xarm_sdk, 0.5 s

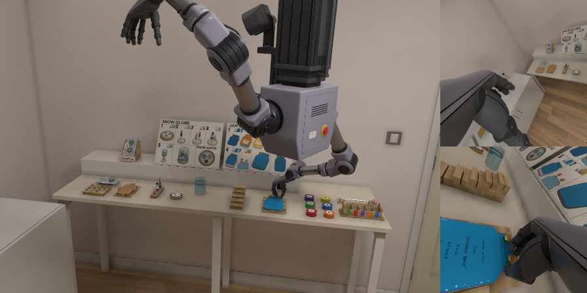R 343 -449 895, -1 -1 -100, 100 -4 -1, 22, tips 14 28 124, 22 65 125, 5 66 125, -11 40 66, -27 38 59. L 293 484 1753, 0 0 -100, -100 0 0, 96, tips 15 12 123, 26 -105 124, 5 -106 125, -16 -106 122, -40 -102 103. Base. Camera -720 1244 1783, 64 -71 -29, -74 -67 2
right.set_servo_cartesian([342.7, -448.9, 895.4, -179.5, 0.5, 87.7])
right.set_gripper_position(194)
right.move_thumb(14.5, 28.4, 124.1)
right.move_index(22.1, 65.2, 124.8)
right.move_middle(5.0, 65.5, 125.2)
right.move_ring(-11.3, 39.8, 65.7)
right.move_little(-27.1, 37.9, 59.1)
left.set_servo_cartesian([293.1, 483.6, 1753.1, 180.0, 0.0, -90.0])
left.set_gripper_position(850)
left.move_thumb(15.0, 12.0, 123.1)
left.move_index(25.9, -105.4, 124.4)
left.move_middle(5.0, -106.2, 125.3)
left.move_ring(-16.1, -106.4, 121.7)
left.move_little(-39.7, -102.0, 103.2)
base.move(0.0, 0.0, 0.0)

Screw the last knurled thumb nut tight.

right.set_servo_cartesian([342.2, -450.6, 896.4, -179.5, 0.0, 140.7])
right.set_gripper_position(195)
right.move_thumb(14.5, 28.9, 124.2)
right.move_index(21.7, 64.5, 124.8)
right.move_middle(5.0, 65.6, 125.2)
right.move_ring(-11.4, 39.9, 65.6)
right.move_little(-27.4, 38.0, 58.6)
base.move(-0.2, 0.0, 0.0)
